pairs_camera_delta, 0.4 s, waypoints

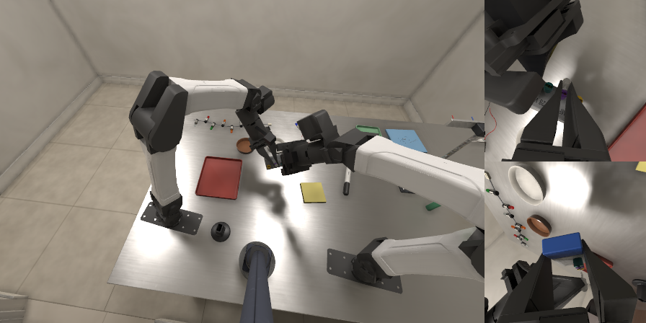R 160 -11 643, -45 12 89, 19 98 -4, 42. L 104 5 612, 50 77 40, -86 49 13, 9. Camera 635, 0 -57 -82

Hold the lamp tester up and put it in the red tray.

R: position x=+0 y=+0 z=+0 grip=-5 | L: position x=+0 y=+0 z=+3 rotation rx=+0.1 ry=+0.3 rz=+0.2 grip=-4
